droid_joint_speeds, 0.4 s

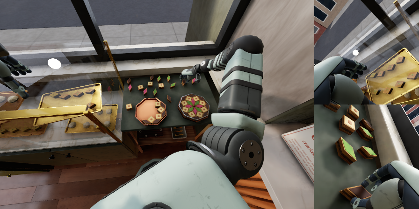R joints 120 46 -19 75 -34 -19 -57, 509 -486 18, 1 -1 -100, 91 42 1, 14, tips 13 21 104, 13 58 105, 6 37 62, -8 34 56. L joints 163 30 54 105 66 -26 -19, 471 165 393, 0 0 -100, -100 0 0, 81, tips 13 10 103, 18 -89 104, 3 -89 105, -11 -90 102. Torso joints 837. Base. Head -30 58. Camera 114 -36 616, 46 -26 -85, -50 -87 0

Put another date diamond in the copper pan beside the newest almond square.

[0.02, 0.00, -0.02, 0.01, 0.00, 0.00, 0.00, 1.00, 0.000, 0.005, 0.000, 0.000, -0.007, 0.000, 0.000, 0.000, -0.003, 0.000, 0.000, -0.005, 0.00, 0.00, 0.00, 0.00, 0.00, 0.00, 0.00, 0.00, 0.000, 0.000, 0.000, 0.000, 0.000, 0.000, 0.000, 0.000, 0.000, 0.000, 0.000, 0.000, 0.000, 0.000, 0.000, 0.000, 0.00, 0.00]
